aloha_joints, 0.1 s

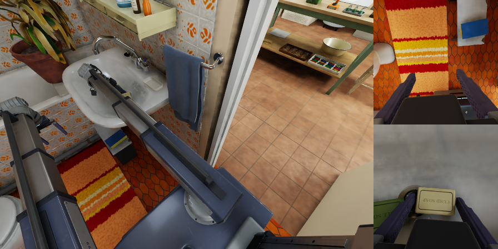R joints -3 170 209 -29 -102 104, 783 -248 727, -19 -49 -85, -96 27 6, 80. L joints 0 154 188 0 -90 0, 793 170 692, 0 0 -100, 0 -100 0, 80. Torso joints 441. Camera 16 -50 1383, 44 -40 -80, -68 -74 0
[0.000, 0.154, 0.188, 0.000, -1.572, 0.001, 1.00, -0.048, 0.170, 0.209, -0.510, -1.786, 1.815, 1.00, 0.441]

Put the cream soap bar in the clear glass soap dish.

[-0.001, 0.154, 0.188, 0.000, -1.572, 0.001, 1.00, -0.048, 0.170, 0.209, -0.509, -1.787, 1.814, 0.50, 0.441]
